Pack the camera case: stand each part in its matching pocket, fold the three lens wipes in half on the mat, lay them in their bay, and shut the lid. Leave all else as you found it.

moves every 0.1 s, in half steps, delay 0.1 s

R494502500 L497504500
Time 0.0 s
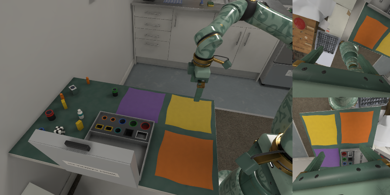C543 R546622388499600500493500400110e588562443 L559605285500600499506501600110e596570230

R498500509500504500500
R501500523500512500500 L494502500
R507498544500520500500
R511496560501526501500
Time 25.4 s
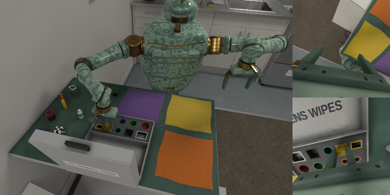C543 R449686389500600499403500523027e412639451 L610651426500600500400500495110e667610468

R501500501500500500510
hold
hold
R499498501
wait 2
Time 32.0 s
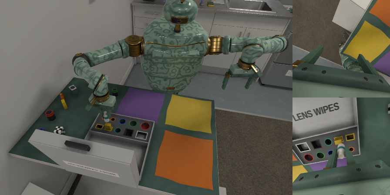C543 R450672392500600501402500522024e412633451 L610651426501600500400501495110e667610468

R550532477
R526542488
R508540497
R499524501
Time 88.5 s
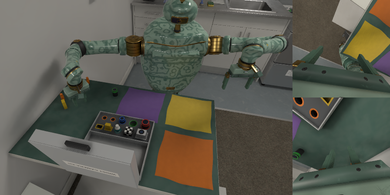C543 R408673418491599510426500433040e400629482 L610651426500600500400500495110e667610468

R419500538500516500500
R420498536499516501500
R420498536500516503500
R423500536501516501500
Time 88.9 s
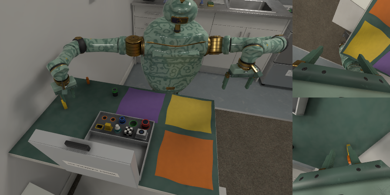C543 R390674426492599511419500442040e399629491 L610651426500600500400500495110e667610468

R428506533500516500500
R455518521499510501500
R481528510
R497522503
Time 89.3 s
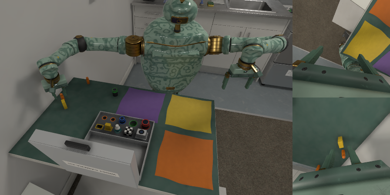C543 R378676432493599512414500450040e399628495 L610651426500600500400500495110e667610468

hold
hold
R500498500
R500500500
R500508500
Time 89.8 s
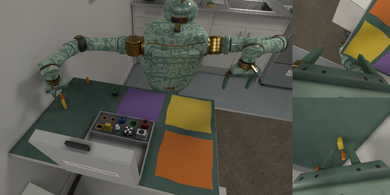C543 R377678432493599512414500450040e399628495 L610651426501600500400501495110e667610468

R501520501
R501532501
R504540501
R504536501
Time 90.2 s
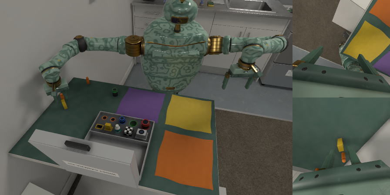C543 R377683432493599512414500450040e399629495 L610651426501600500400501495110e667610468

R501526501
hold
R500502500
hold
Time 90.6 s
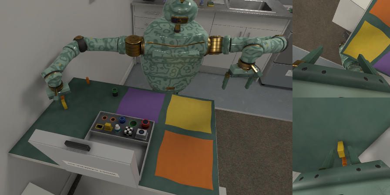C543 R378689432493599512414500450040e399629495 L610651426501600500400501495110e667610468

hold
R501498501500500500460
hold
hold
R499500501
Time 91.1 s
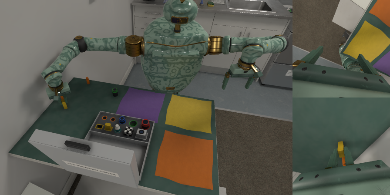C543 R378689432493599512414500450017e399629495 L610651426501600500400501495110e667610468

hold
hold
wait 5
R499484501
R500462500
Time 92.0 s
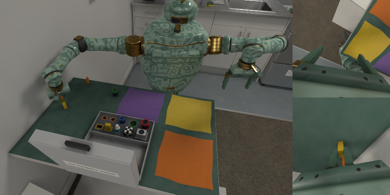C543 R378688432493599512414500450017e399629495 L610651426501600500400501495110e667610468

R500438500
R501424499e498500496
R511428494501496499500
R525444484503490500500
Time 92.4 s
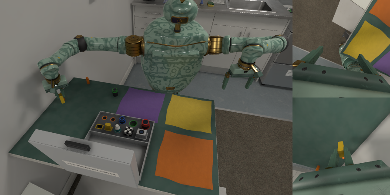C543 R378675431493599511414500449017e399628495 L610651426501600500400501495110e667610468

R544468472501482501500
R561488461500476500500
R570498458501472499500
R571500456501472499500
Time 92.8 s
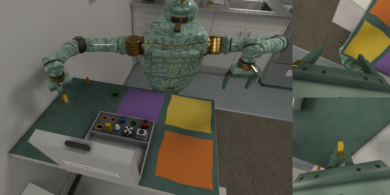C543 R389669425491599511422500437017e399628491 L610651426501600500400501495110e667610468

R572498455499472499500
R571498456499472499500
R570500455500472500500
R570500455500472500500
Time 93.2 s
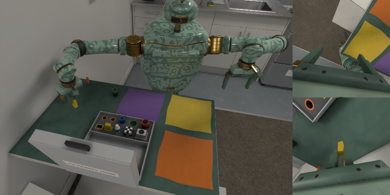C543 R404669415489599509438500422017e400628482 L610651426501600500400501495110e667610468

R572500455499472499500
R571498456499472499500
R570498455499472499500
R571500453500472500500e522494442
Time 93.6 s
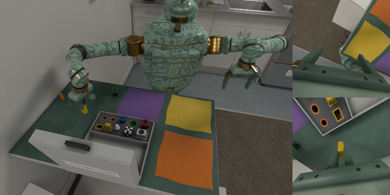C543 R420669405487599506456500410017e403629470 L610651426501600500400501495110e667610468

R571500456501472499500
R567502458499474499500
R552520469499480499500
R536538478500486500500
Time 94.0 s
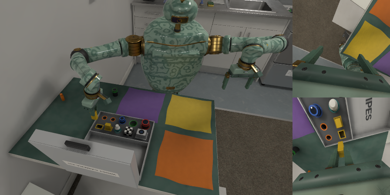C543 R436671394486599504476500403017e409629455 L610651426501600500400501495110e667609468

R516544491
R504538498499498499500
R500522503
hold
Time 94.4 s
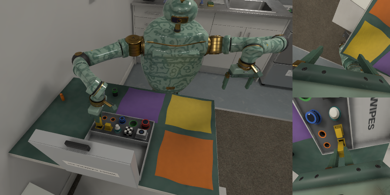C543 R438679393487599503479500402017e410632454 L610651426501600500400501495110e667609468

hold
hold
R499502499500502500500
R496504496500504500500
R497504497
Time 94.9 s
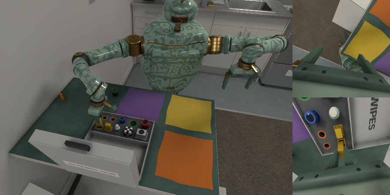C543 R438679393487599503478500402017e410632454 L610651426500600500400500495110e667609468

R499502499
hold
R499500501
hold
hold
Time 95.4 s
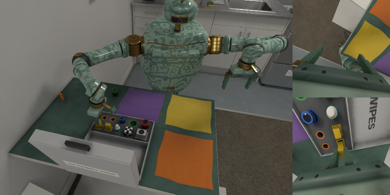C543 R437680392487599503477500403017e410633454 L610651426500600500400500495110e667609468

hold
R501500501
hold
R501502501
R501504501
R500506500
R500508500
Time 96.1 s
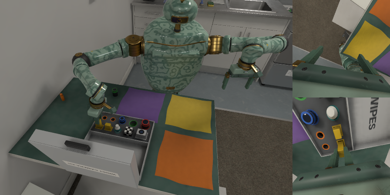C543 R437681392487599503477500403017e410633454 L610651426501600500400501495110e667609468

R499510501
R500510503
R501508501
R500508500
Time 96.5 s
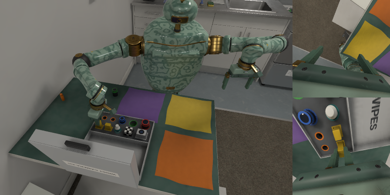C543 R437683392487599503477500403017e410634454 L610651426501600500400501495110e667609468

R500510500
R500510503
R500508503
R500508500
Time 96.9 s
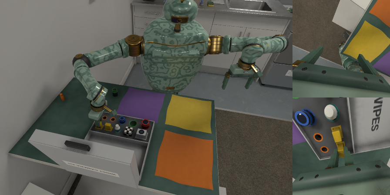C543 R437686392487599503477500403017e410635454 L610651426501600500400501495110e667609468

R500506500
R500498500
hold
hold
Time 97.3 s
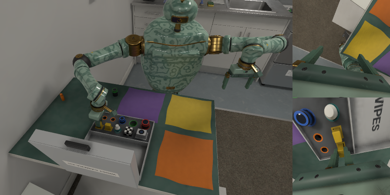C543 R437686392486599503477500403017e410635454 L610651426500600500400500495110e667609468

hold
hold
hold
R499500501500500500510
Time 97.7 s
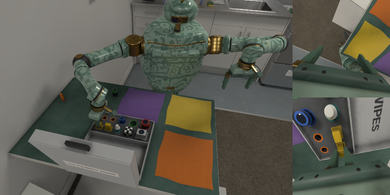C543 R437686392487599503477500403017e410635454 L610651426501600500400501495110e667609468

R499500501500500500509
hold
hold
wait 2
R500480500
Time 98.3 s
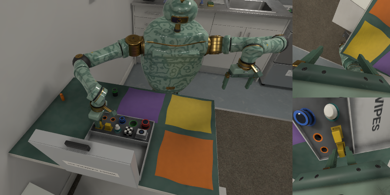C543 R437686392487599503477500403026e410635454 L610651426501600500400501495110e667609468

R500460500
R495444506
R488440511
R491462510
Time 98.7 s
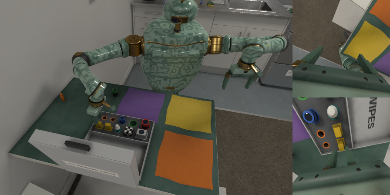C543 R436677393487599503477500403026e410632454 L610651426500600500400500495110e667609468

R496488504
hold
hold
R473496524500500503514
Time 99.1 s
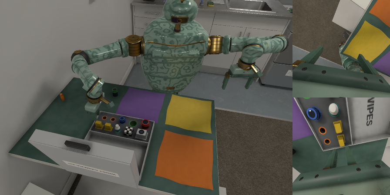C543 R435674394487599503477500403026e409630455 L610651426501600500400501495110e667609468

R445496547
R433496555
R433498555501500501500
R433498555
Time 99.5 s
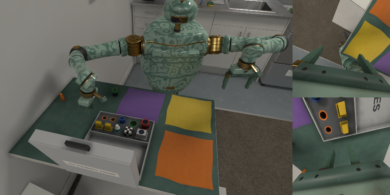C543 R424673403486599503477500403040e405629465 L610651426500600500400500495110e667609468

R431500557500500503500
R431498557500500503500
R433498555
R433498555501500501500
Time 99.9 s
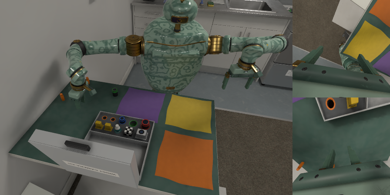C543 R409673415484599503478500403040e400628481 L610651426500600500400500495110e667609468

R431498557502500504500
R431498557
R431500557
R431500557501500501500
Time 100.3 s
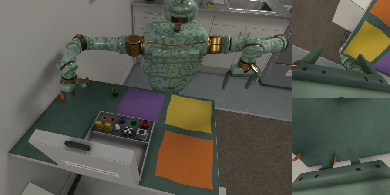C543 R394673427482598504478500402040e399627495 L610651426500600500400500495110e667609468

R433498555502500504500e504502549
R433498555
R433500555
R434504554500500503500
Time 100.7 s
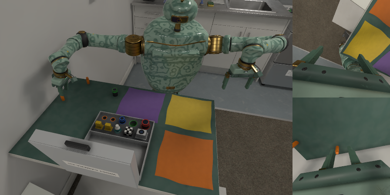C543 R379673439481598504478500402040e400627507 L610651426500600500400500495110e667609468

R442508547
R464520529
R487528512
R497520503
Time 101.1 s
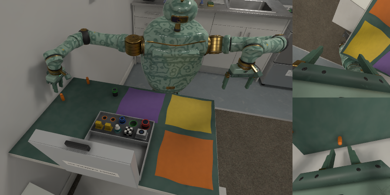C543 R369677447480598504478500402040e402626514 L610651426500600500400500495110e667609468

hold
hold
hold
hold
R500508500
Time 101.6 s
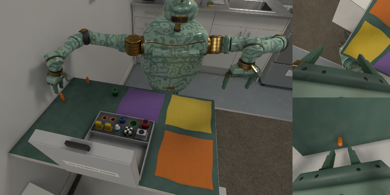C543 R369679447480598504478500402040e402627514 L610651426501600500400501495110e667609468

R501518501
R501528501e500512500
R503534503e500514500
R504536501e500512500
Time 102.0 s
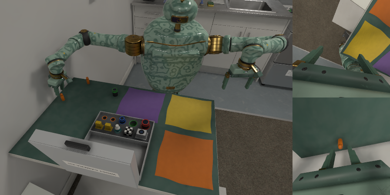C543 R369683447480598505478500402040e402628514 L610651426500600500400500495110e667609468

R503536503e500510500
R501530501
R501520501
R501510501
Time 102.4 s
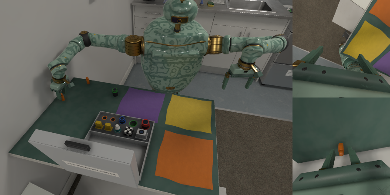C543 R369691448480598505478500402040e402630514 L610651426500600500400500495110e667609468

hold
hold
hold
R500498500500500500460
hold
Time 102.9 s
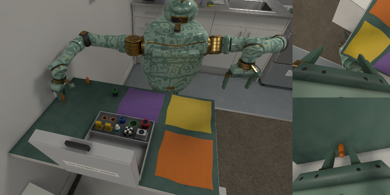C543 R370692448480598505478500402040e402630514 L610651426501600500400501495110e667609468

R501500501
hold
hold
hold
R500482500
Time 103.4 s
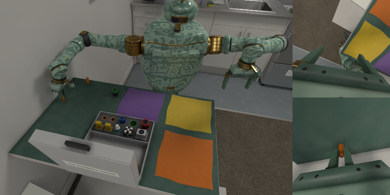C543 R370691448479598504478500402017e402630514 L610651426501600500400501495110e667609468

R500460500
R500436500
R503422500e500486500
R514430493
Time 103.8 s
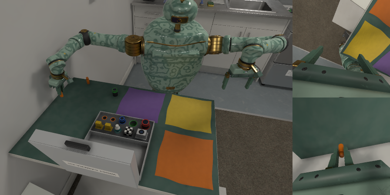C543 R370681448480598504478500402017e402628515 L610651426501600500400501495110e667609468

R529446485
R551470473
R569490465
R576498463e494504471
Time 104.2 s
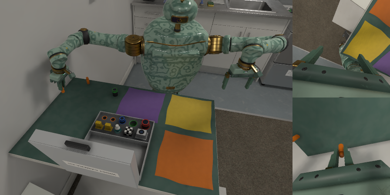C543 R378672443479598505478500402017e402625513 L610651426501600500400501495110e667609468

R577500461e494506465
R578500460e492508461
R578500460e493508451
R577500461
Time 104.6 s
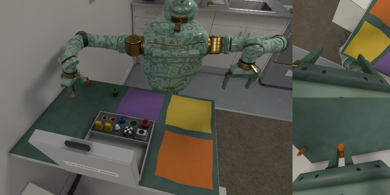C543 R395672434479598504478500402017e400626505 L610650426501600500400501495110e667609468

R578500460
R577500461
R577500461
R577500461
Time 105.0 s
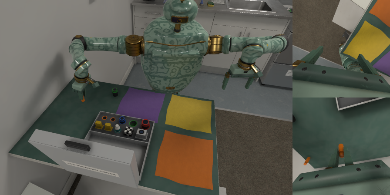C543 R412672426479598505478500402017e399627493 L610651426501600500400501495110e667609468

R577500461
R577498461
R577498461
R578500460
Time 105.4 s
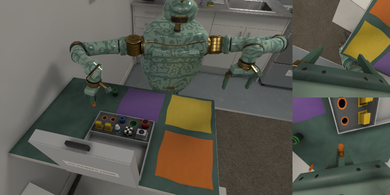C543 R429672417480598505478500403017e401629477 L610651426501600500400501495110e667609468

R575500460
R577500461e532492424
R576502463e534486429
R558520471e528496447
